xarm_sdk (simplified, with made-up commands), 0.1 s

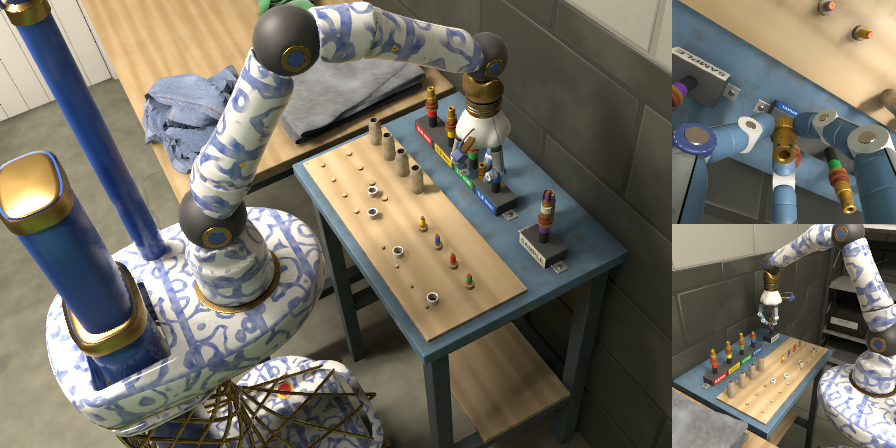R 533 -76 146, -1 0 -100, -2 100 0, 16, tips 0 -16 146, 14 8 146, -14 8 146. Base. Camera 1 -877 1101, 19 65 -74, 89 -43 -14
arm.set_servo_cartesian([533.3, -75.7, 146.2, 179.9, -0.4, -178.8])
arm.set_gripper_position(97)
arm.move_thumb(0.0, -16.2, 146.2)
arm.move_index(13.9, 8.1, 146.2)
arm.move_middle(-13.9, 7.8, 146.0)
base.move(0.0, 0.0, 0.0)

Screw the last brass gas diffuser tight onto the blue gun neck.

arm.set_servo_cartesian([553.1, -61.3, 156.1, 179.8, 0.2, -150.6])
arm.set_gripper_position(9)
arm.move_thumb(0.0, -11.0, 144.1)
arm.move_index(7.7, 4.4, 142.9)
arm.move_middle(-7.8, 4.5, 142.9)
base.move(-0.2, -0.1, 0.0)
